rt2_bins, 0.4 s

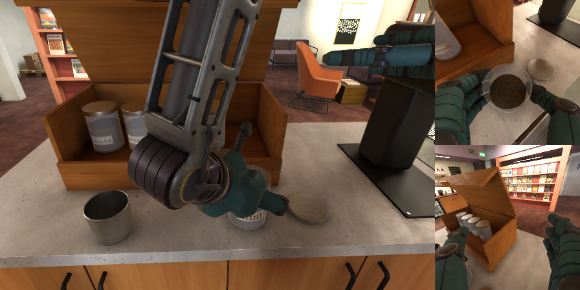R 712 -168 386, 82 55 -17, 55 -83 -7, 202, tips 0 -119 232, 37 116 235, 0 116 235, -37 116 235. L 598 101 88, 61 -44 -65, -61 -79 -4, 87, tips 0 60 231, 37 -47 233, 0 -56 234, -37 -56 234. Camera 147 214 487, 86 -6 -51, -7 -100 0

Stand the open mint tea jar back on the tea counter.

0 126 134 106 120 136 130 21 128 137 128 128 118 128 128 118 128 128 118 128 128 128 127 128 128 128 146 128 145 131 128 124 129 128 116 130 128 114 131
